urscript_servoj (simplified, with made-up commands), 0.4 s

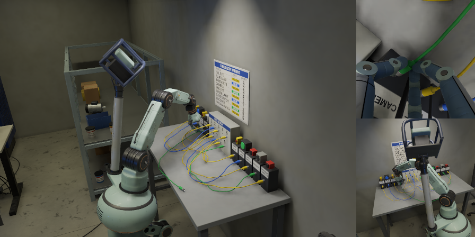R joints -33 29 77 -19 54 -57, 540 294 61, 27 -3 -96, -13 99 -7, 5, tips 0 -22 145, 3 0 145, -6 1 147. Torso joints 149. Base. Camera -453 -1409 937, 41 84 -37, 88 -46 -7
servoj([-0.5717, 0.5012, 1.3366, -0.3392, 0.9411, -0.9879])
rq_move(245)
set_thumb([0.000, -0.022, 0.145])
set_index([0.003, 0.000, 0.145])
set_middle([-0.006, 0.001, 0.147])
set_torso([0.149])
set_base([0.000, 0.000, 0.0000])

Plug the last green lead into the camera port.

servoj([-0.5595, 0.5222, 1.2965, -0.3294, 0.9554, -1.0088])
rq_move(216)
set_thumb([0.000, -0.003, 0.136])
set_index([-0.023, -0.013, 0.123])
set_middle([0.024, -0.013, 0.123])
set_base([0.000, 0.000, 0.0002])
